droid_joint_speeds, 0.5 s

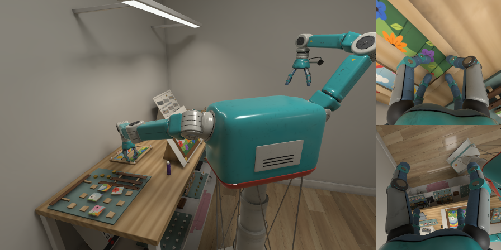R joints 17 146 1 105 -31 94 105, 280 -396 465, 0 0 -100, 0 100 0, 126, tips 0 -73 123, 72 0 123, 0 72 123, -72 0 123. L joints 51 58 -48 38 -96 82 -136, 505 575 26, -3 -10 -99, -52 -85 10, 45, tips 0 29 123, 28 0 123, 0 -29 123, -29 0 123. Torso joints 515. Base. Camera -675 452 654, 92 -20 -35, -23 -97 -4

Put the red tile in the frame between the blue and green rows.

[0.01, 0.00, 0.00, 0.00, 0.00, 0.00, 0.00, 0.00, 0.000, 0.000, 0.000, 0.000, 0.000, 0.000, 0.000, 0.000, 0.000, 0.000, 0.000, 0.000, 0.00, 0.09, 0.01, 0.16, 0.02, 0.07, 0.08, 0.61, 0.000, 0.000, 0.000, 0.000, 0.000, 0.000, 0.000, 0.000, 0.000, -0.002, 0.000, -0.001, 0.000, 0.000, 0.000, 0.000]
